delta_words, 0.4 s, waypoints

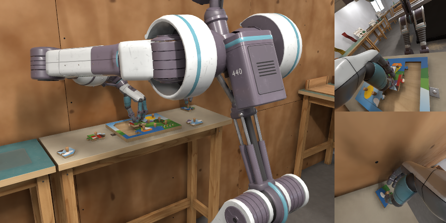R 113 493 1746, 0 100 3, 27 -3 96, 34, tips 21 31 153, 34 84 154, 9 85 154. L -155 493 1429, 4 100 -3, -95 5 31, 1, tips 22 -45 153, 34 -67 154, 9 -67 154. Base. Camera 552, 0 31 95, 100 1 0

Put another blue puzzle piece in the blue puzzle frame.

R right 0t500500500i500500500m501500500 L down 9 tipaway 0 close 1t500496499i499502499m500502499 B500500500
